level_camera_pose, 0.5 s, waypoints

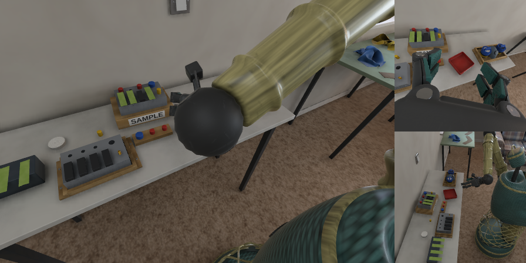R 15 294 364, -3 55 83, 100 7 -1, 86. Base. Camera 568, 4 73 68, 100 -5 0
R504574341497555583600507499086 B500500500

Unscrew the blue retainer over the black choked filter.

R532586379498582557590526466078
